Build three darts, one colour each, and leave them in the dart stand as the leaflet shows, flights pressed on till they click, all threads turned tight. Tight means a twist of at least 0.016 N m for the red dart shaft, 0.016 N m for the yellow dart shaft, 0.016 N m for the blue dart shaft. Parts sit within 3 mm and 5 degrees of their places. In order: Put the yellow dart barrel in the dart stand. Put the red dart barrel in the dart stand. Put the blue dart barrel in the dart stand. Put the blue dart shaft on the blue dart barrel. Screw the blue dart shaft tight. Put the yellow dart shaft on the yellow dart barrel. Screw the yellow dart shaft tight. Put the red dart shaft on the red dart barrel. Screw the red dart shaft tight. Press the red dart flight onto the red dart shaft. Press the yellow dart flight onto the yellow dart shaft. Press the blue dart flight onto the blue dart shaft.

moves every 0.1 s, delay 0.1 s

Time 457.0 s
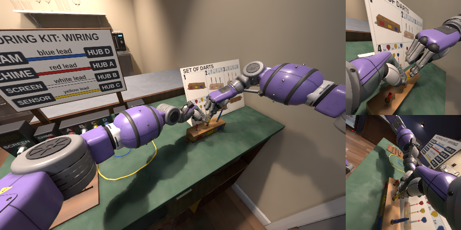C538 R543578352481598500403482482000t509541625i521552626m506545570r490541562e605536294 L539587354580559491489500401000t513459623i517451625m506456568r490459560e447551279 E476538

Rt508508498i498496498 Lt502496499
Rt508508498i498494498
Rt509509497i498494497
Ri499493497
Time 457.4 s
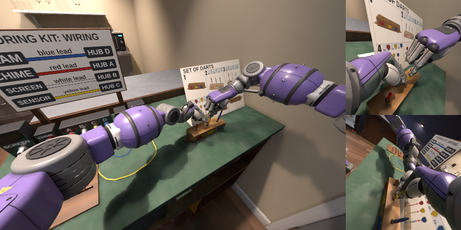C538 R543578353481598500403482482000t510541625i519554626m506544570r490541562e605536294 L539587354581559491489500401000t513459623i517451625m506456568r490459560e447551279 E476538

Ri499492497
hold
Rt505500500i499502501
Rt504497500i499505500
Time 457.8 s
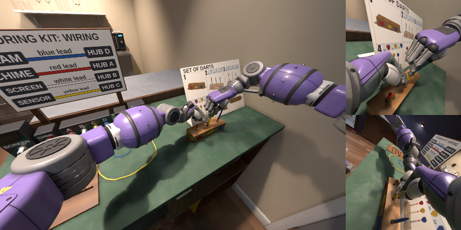C538 R543578353481598500403482482000t512540625i516555626m506544570r490541562e605536294 L539587354581559491489500401000t513459624i517451625m506456568r490459560e447551279 E476538

Rt503496500i499506500
Rt501497500i502504500
Rt495500499i505501500
Rt491504500i508497500
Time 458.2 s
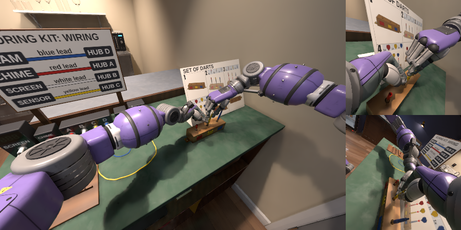C538 R543578352481598500403482482002t514535625i517560626m506544570r490541562e605536294 L539587354581559491489500401000t513459623i517451625m506456568r490459560e447551279 E476538

Rt492506500i508495500
Rt497507499i504495499
Rt504508499i499493499
Rt508510499i495491498
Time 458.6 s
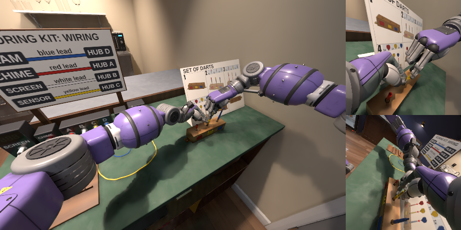C538 R543578352481598500403482482000t506541625i525555626m506544570r490541562e605536294 L539587354581559491489500401000t513459623i517451625m506456568r490459560e447551279 E476538

Rt509509499i496492498
Rt509506500i497496499
Ri498497499
Ri498496498
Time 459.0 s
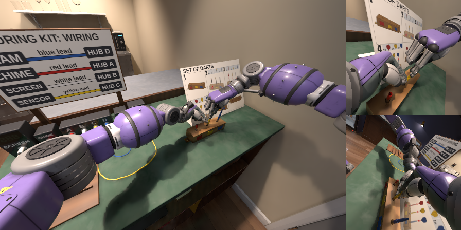C538 R543578353481598500403482482000t509542625i521553626m506545570r490541562e605536294 L539587354581559491489500401000t513459623i517451625m506456568r490459560e447551279 E476538

Rt508507498
Rt508508497i498494497
Ri498493497
Rt509509497
